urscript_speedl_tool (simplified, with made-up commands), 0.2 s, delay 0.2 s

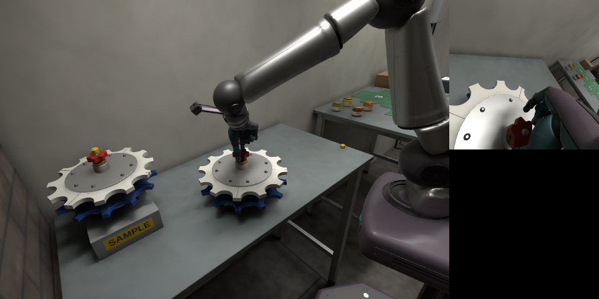R 17 363 642, 0 100 0, 29 0 96, 40, tips 10 8 124, 15 83 125, 6 44 74, -10 41 66, -22 39 60. Base. Camera 1374, -4 48 88, 100 8 0

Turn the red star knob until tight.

speedl(in_tool([-0.035, 0.092, -0.001, -0.01, 0.02, -0.32]), a=5)
rq_move(153)
set_thumb([0.004, 0.009, 0.005])
set_index([0.000, 0.000, 0.000])
set_middle([0.000, 0.000, 0.000])
set_ring([0.000, 0.000, 0.000])
set_little([0.000, 0.000, 0.000])
set_base([0.000, 0.000, 0.00])
